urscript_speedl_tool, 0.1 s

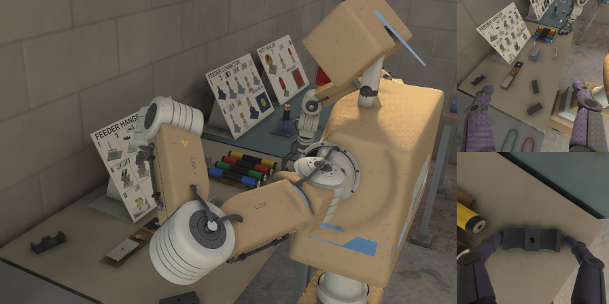R 297 875 1726, -1 95 31, 100 0 4, 105, tips 0 -61 146, 0 60 147. L -95 490 983, 6 63 77, 100 -2 -6, 126, tips 0 75 146, 0 -74 147. Base. Camera 894, 2 43 90, 100 -4 0

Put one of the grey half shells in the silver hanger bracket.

speedl(in_tool([0.003, -0.003, -0.013, 0.00, 0.00, 0.00]), a=5) # right
rq_move(43) # right
set_thumb([0.000, 0.000, 0.000]) # right
set_index([0.000, 0.000, 0.000]) # right
speedl(in_tool([0.000, 0.000, 0.000, 0.00, 0.00, 0.00]), a=5) # left
rq_move(0) # left
set_thumb([0.000, 0.000, 0.000]) # left
set_index([0.000, 0.000, 0.000]) # left
set_base([0.000, 0.000, 0.00])
